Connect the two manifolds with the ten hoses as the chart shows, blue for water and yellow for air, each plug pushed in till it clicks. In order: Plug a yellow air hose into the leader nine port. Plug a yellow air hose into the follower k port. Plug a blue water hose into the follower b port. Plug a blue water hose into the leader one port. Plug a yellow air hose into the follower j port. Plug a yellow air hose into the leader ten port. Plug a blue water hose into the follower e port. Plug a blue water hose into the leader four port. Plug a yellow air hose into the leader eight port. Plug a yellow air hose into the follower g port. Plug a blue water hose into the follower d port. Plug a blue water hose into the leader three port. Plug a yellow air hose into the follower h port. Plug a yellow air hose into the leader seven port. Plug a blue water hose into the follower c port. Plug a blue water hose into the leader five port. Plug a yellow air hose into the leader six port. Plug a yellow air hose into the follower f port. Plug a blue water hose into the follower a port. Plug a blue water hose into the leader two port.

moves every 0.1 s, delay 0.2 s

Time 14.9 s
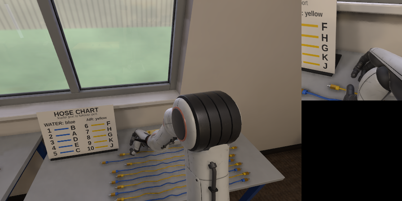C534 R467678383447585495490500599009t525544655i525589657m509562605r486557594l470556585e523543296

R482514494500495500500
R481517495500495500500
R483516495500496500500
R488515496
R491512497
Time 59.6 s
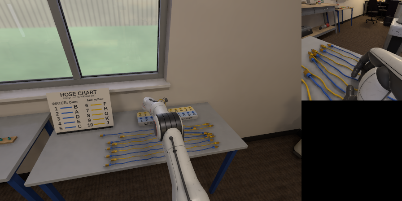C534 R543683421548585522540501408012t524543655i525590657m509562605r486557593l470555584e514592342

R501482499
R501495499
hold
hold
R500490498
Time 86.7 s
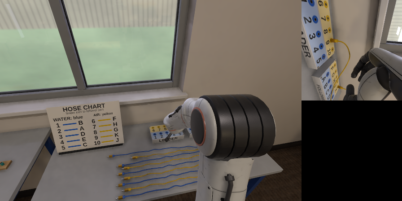C534 R561650414576559527468499595010t525544654i525589656m509562605r486557594l470555584e531540290

hold
hold
hold
hold
R509498496501501501500
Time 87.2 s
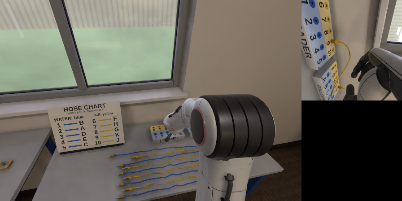C534 R561651413576559527467500595010t525544654i525589656m509562605r486557594l470555584e530540290

R518497493501503502500
R518499493503508504500
R514501494506512506500
R511502495507514507500
R510502496508515508500
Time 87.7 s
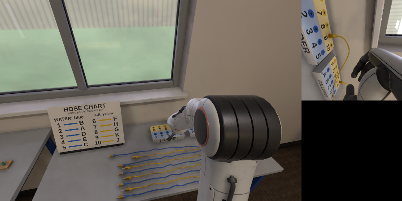C534 R567651411575562523475495597010t525544654i525589656m509562605r486557594l470555584e531539289

R510502496508515507500
R510501496508515507500
R509501496508515507500
R508501496508515506500
R508502496508514506500
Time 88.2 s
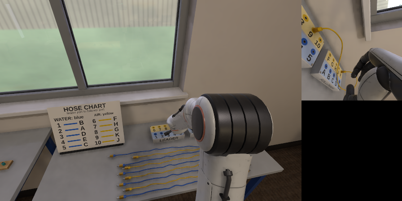C534 R573652409570570512505478597010t525544654i525589656m509562605r486557594l470555584e531540292

R508502497508514506500
R508502497508514505500
R507502496508515505500
R507501496509515505500
R507501496509514505500
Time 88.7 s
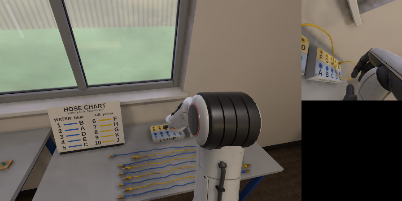C534 R577654407563577505534466588010t525544654i525589656m509562605r486557594l470555584e531542296

R507502496508514504500
R508502497508515504500
R507502497509515504500
R507502496509515504500
R506502496509514504500
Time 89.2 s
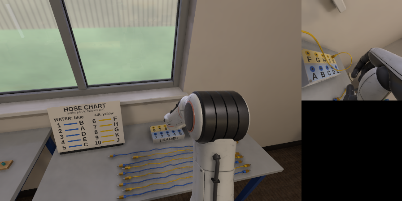C534 R580656405556583503560457567010t525544654i525589656m509562605r486557594l470555584e530544301

R507502497509515503500
R507501497509515503500
R506502497509515503500
R506502496510515502500
R506502496509515502500
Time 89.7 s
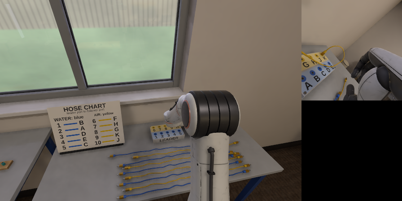C534 R583657403550587503579453539010t525544654i525589656m509562605r486557594l470555584e530547306

R506502497509515502500
R506502497509515502500
R506503497509515502500
R506503497509515502500
R505503497509515501500
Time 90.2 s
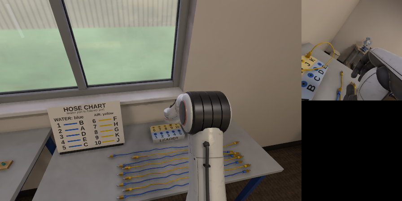C534 R586659402547588505588453510010t525544654i525589656m509562605r486557594l470555584e530551312

R505503497509515501500
R505503497509515501500
R505503497509515501500
R505504497509515501500
R505504498509516501500
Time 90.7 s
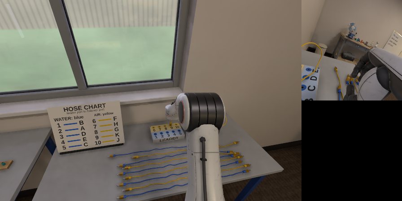C534 R589661401546588508586457472010t525544654i525589656m509562605r486557594l470555584e531556318

R505504498508516501500
R504504498508516500500
R504505498508515500500
R504505498508515500500
R504505498509516500500
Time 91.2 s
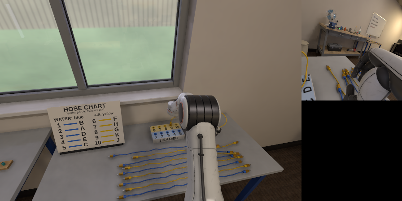C534 R592664400548587509573466441010t525544654i525589656m509562605r486557594l470555584e532562325

R503506498508516500500
R503506498508516500500
R504506498508515500500
R504506498508515500500
R504506499507516500500
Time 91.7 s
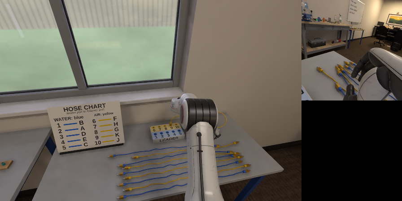C534 R594667400551586508551477417010t525544654i525589656m509562605r486557594l470555584e535568330

R503506499507516501500
R503507499507516500500
R504507499507516500500
R504508499507516500500
R504508499507516500500
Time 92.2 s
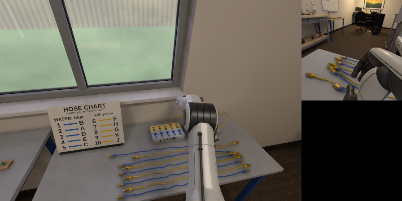C534 R596671399553585503523489403010t525544654i525589656m509562605r486557594l470555584e539576336

R504509499506516500500
R507511499504511500500
R508513499502505500500
R505508499
hold
